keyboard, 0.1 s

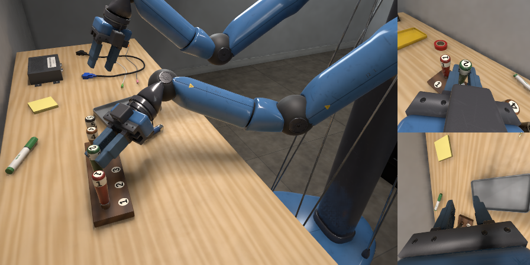R -281 321 816, -44 89 -12, 69 42 59, 43. L -203 384 471, -56 37 -74, -80 0 60, 24. Camera 490, 0 56 83, 100 -1 0

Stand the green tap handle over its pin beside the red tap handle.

L> f2 x24
